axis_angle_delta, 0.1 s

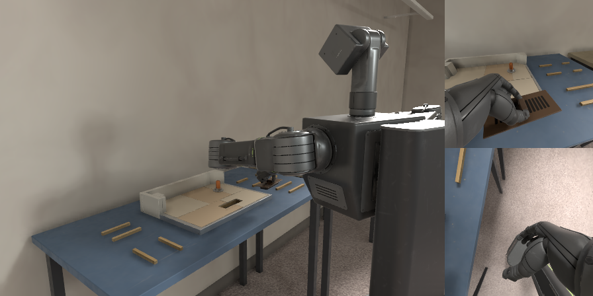R 433 -269 162, 14 76 -64, -11 -63 -77, 61, tips 13 2 105, 17 76 106, 3 76 105, -11 77 102, -24 79 90. L 583 -108 119, 29 -56 -78, -88 -47 0, 12, tips 12 -22 104, 13 -56 105, 5 -37 54, -8 -34 49, -18 -34 44. Base. Camera -498 707 527, 86 -47 -19, -48 -88 -2

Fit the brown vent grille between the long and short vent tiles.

right position: 0.0 0.0 0.0; rotation: -0.34 0.94 -0.07 0.1; gripper: 6.1; thumb: 0.0 0.0 -0.1; index: 0.0 0.0 0.0; ring: 0.0 0.0 0.0; little: 0.0 0.1 0.0
left position: 0.0 -0.1 0.4; rotation: -0.83 0.13 -0.54 0.1; gripper: 0.0; thumb: 0.1 -1.2 -0.3; index: 0.1 1.2 -0.4; middle: 0.0 -0.1 0.0; ring: 0.0 -0.1 -0.1; little: 0.0 0.0 0.0
